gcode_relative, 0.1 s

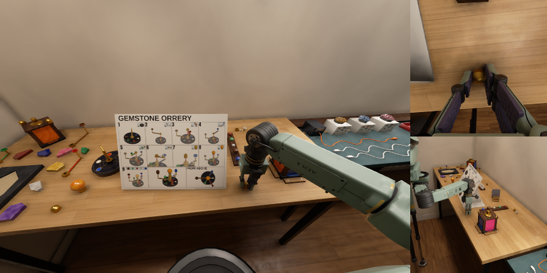R 573 -125 22, 0 0 -100, 10 -99 0, 22. Base. Camera 242 9 514, 78 8 -62, 10 -99 0

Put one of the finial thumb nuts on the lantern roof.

G91 G1 X0.6 Y-1.5 Z12.7 A0.0 B0.0 C0.2 S16.1
